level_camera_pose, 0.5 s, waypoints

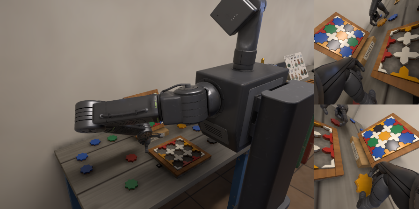R 148 639 1101, 0 100 0, -97 0 23, 28, tips 13 12 91, 13 67 92, 6 38 53, -8 35 48, -18 34 43. L -49 646 885, 1 100 0, 3 0 -100, 35, tips 13 -7 93, 12 -72 94, 6 -37 62, -8 -34 55, -18 -33 50. Base. Camera 695, 0 41 91, 100 0 0
R537660525500600500403500523028t500500500i500500500m500500500r500500500l500500500 L488661471501600500503500400035t500500500i500500500m500500500r500500500l500500500 B500500500

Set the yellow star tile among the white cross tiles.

R534660491500600499400500494012t500506498i501491498m500500501r500501500l500501500 L452661469500600500527500404035m500500499l500499500
